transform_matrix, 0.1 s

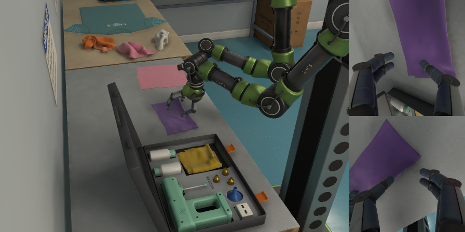R 406 -334 55, 32 -5 -95, -50 -86 -12, 54, tips 0 -36 145, 12 35 146, -12 35 147. L 478 -194 69, 55 -19 -81, -78 23 -58, 53, tips 0 36 145, 12 -35 146, -12 -35 146. Base. Camera 757 1035 884, -18 -81 -56, -98 21 0
right matrix: 0.805 -0.501 0.317 0.406 -0.513 -0.857 -0.052 -0.334 0.298 -0.121 -0.947 0.055; gripper: 0.054; thumb: 0.000 -0.036 0.145; index: 0.012 0.035 0.146; middle: -0.012 0.035 0.147
left matrix: -0.295 -0.780 0.552 0.478 -0.955 0.226 -0.191 -0.194 0.024 -0.584 -0.811 0.069; gripper: 0.053; thumb: 0.000 0.036 0.145; index: 0.012 -0.035 0.146; middle: -0.012 -0.035 0.146
base: 0.000 0.000 0.000

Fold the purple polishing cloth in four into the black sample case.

right matrix: 0.858 -0.392 0.331 0.405 -0.400 -0.915 -0.047 -0.329 0.322 -0.092 -0.942 0.054
left matrix: -0.104 -0.838 0.535 0.484 -0.990 0.037 -0.134 -0.200 0.093 -0.544 -0.834 0.069
